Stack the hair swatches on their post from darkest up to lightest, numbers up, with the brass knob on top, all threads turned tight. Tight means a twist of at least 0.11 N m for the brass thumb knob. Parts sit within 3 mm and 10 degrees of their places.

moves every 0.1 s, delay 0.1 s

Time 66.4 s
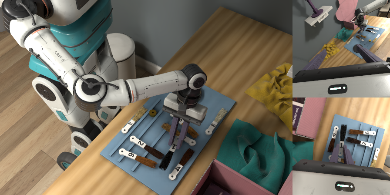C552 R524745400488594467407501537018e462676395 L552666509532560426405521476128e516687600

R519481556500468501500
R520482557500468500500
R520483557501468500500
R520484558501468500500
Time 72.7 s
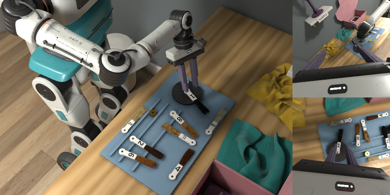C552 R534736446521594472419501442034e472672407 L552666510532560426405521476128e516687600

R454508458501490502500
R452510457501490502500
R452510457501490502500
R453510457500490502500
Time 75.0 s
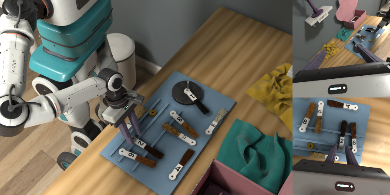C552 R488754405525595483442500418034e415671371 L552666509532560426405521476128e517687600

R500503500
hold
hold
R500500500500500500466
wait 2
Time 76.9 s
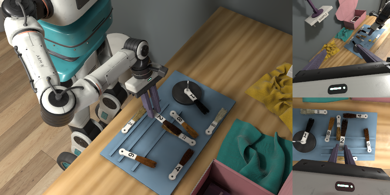C552 R509740426521595478429499429022e451672385 L552666509532560427405521476128e516687600

R537487539500509499500
R537489539500509499500
R537491539500509499500
R536494537500508499500
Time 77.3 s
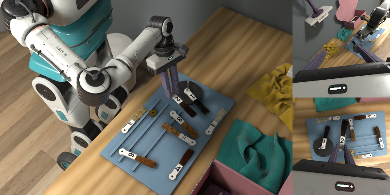C552 R528734446517595475418499442022e470672403 L552666509532560427405521476128e516687600

R532496533500506499500
R523496524500503499500
R514497515
R507501506
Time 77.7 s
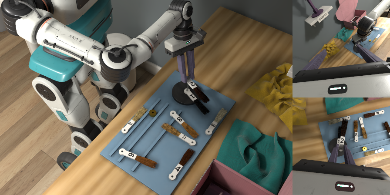C552 R538733457516595473415499447022e478670418 L552666510532560426405521476128e516687600

R502505501500500499500
R500507500
R500506500
R500505500
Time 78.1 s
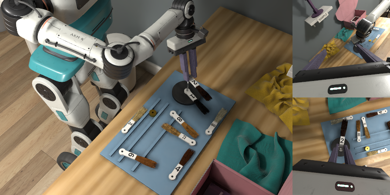C552 R539735457516595473415500447022e478671418 L552666509532560426405521476128e516687600

R500503500
R500502500
hold
hold
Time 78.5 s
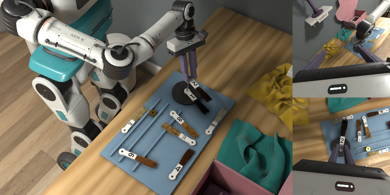C552 R539736457516595473415500447022e478672418 L552666509532560426405521476128e516687600

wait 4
R500501499
hold
R500503499
R500504499
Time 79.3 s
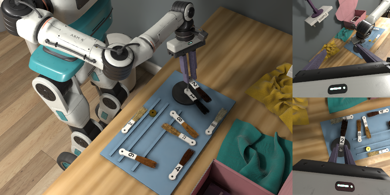C552 R539737457516595473415500447022e478672418 L552666509532560426405521476128e516687600

R500504499
R500504500
hold
R500504500
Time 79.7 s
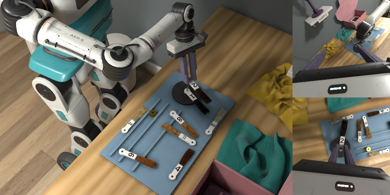C552 R538738457516595473415500447022e478672418 L552666509532560426405521476128e516687600

hold
hold
R500503500
R500507501
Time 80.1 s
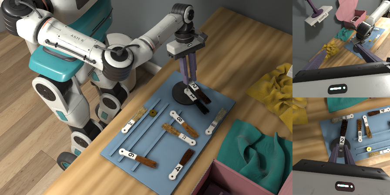C552 R539739457516595473415500447022e478673418 L552666509532560426405521476128e516687600

R500509501
R500508500
hold
hold
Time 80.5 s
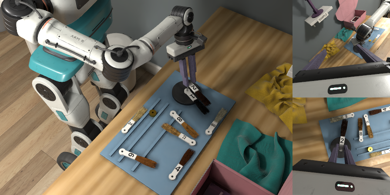C552 R539741457517595473415500447022e478674419 L552666509532560426405521476128e516687600

hold
R500502500
R499500500
R499500501
R499500501
hold
R500500499
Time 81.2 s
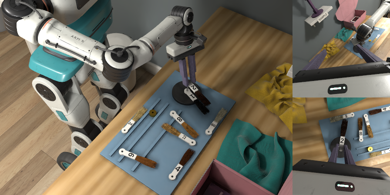C552 R538741457517595473415500447022e478674419 L552666509532560426405521476128e516687600

R501500498
hold
R500499499
R499499499
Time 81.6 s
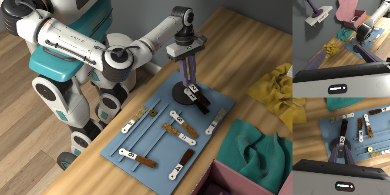C552 R538741457516595474415500447022e478674418 L552666509532560426405521476128e516687600

R499500500
R501500501
hold
R502500502
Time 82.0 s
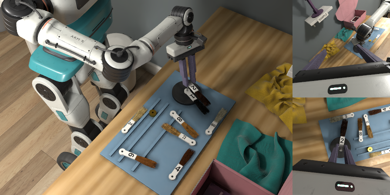C552 R539741457516595473415500447022e478674418 L552666509532560426405521476128e516687600

R501500501
R500501500
R499502500
R499504500
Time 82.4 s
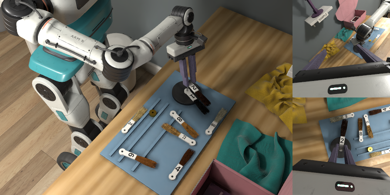C552 R539741457517595473415500447022e478674418 L552666509532560426405521476128e516687600

hold
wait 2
R500502500
R499500500
R498500500
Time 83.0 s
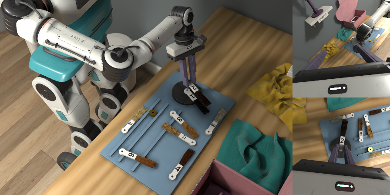C552 R539741457517595473415500447022e478674418 L552666509532560426405521476128e516687600

R498500500
hold
R501500500
R503500499
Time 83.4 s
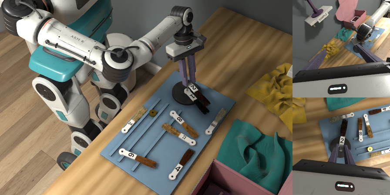C552 R538741457516595473415500447022e478674418 L552666509532560426405521476128e516687600

R504500499
R501500499
R499500498
R499500499
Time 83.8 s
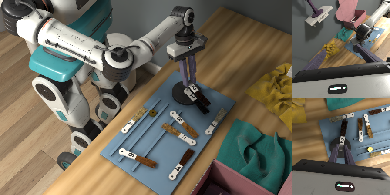C552 R538741457516595474415500447022e478674418 L552666509532560426405521476128e516687600

R500500501
R501500502
R501500503
R500500501
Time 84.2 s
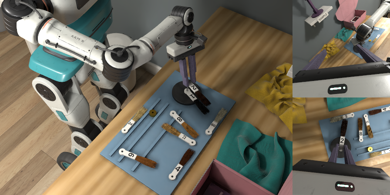C552 R539741457516595473415500447022e478674419 L552666509532560426405521476128e516687600

R500500500501500500500
R500502500
R500503500
R500503500
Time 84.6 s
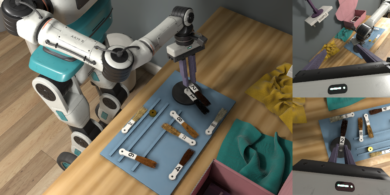C552 R539742457516595474415500447022e478674419 L552666509532560426405521476128e516687600

hold
hold
hold
R500508500
R500517500
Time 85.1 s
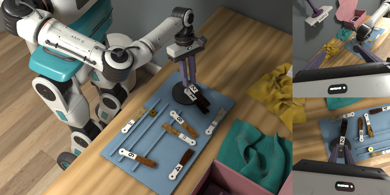C552 R539742457516595474415500447022e477675419 L552666509532560426405521476128e516687600

R500522500
R500521500
R500515500
R500507500
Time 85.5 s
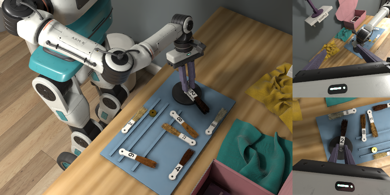C552 R538751457516595474415500447022e477679420 L552666509532560426405521476128e516687600

hold
R500500500
hold
hold
R500500500500500500512
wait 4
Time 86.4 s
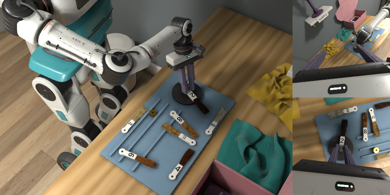C552 R538752457516595474415500447030e477679420 L552666509532560426405521476128e516687600

hold
R500493500
R500480500
R500465498500497500500
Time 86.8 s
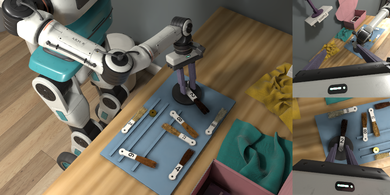C552 R538750457516595474415500447034e477677419 L552666509532560426405521476128e516687600

R499452496500492500500
R498457482499483500500
R495478462499472500500
R492497448499465500500
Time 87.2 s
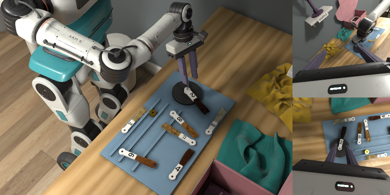C552 R537732449523595478431500427034e473669406 L552666510532560426405521476128e516687600

R490507444500462499500
R489511445500462499500
R489512445499462500500
R490511446499463500500
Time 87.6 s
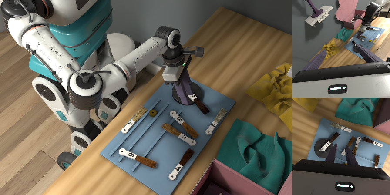C552 R533735427532594492474500403034e451668383 L552666509532560426405521476128e516687600

R489511448500464499500
R489510450500465499500
R489510451500466499500
R490509452500466499500
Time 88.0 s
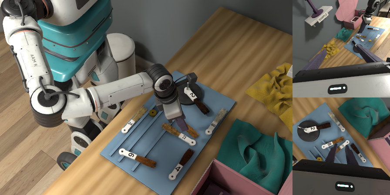C552 R529740405533594510527500404034e434668375 L552666509532560426405521476128e516687600

R489510452500466499500
R488510452500466499500
R488512454500470499500
R489513457500476499500
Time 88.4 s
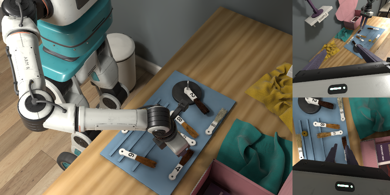C552 R523744384526593525569501428034e433670375 L552666509532560426405521476128e516687600

R493513469499485500500
R496512484
R499508494
R500504498499500500500
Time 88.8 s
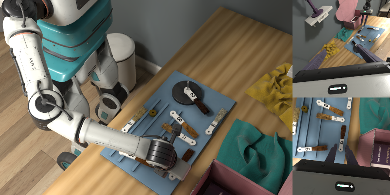C552 R521749373521593530581500442034e437672377 L552666509532560426405521476128e516687600

R500501499
hold
hold
hold
hold
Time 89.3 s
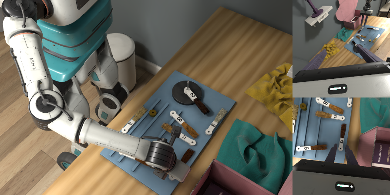C552 R521750373521593529581500442034e437672377 L552666509532560426405521476128e516687600

R500506499
R499513499
R499516499
R499514500
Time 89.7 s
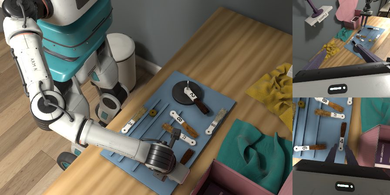C552 R520754372521593529581500442034e437674378 L552666509532560426405521476128e516687600

R500510500
R501506500
hold
hold
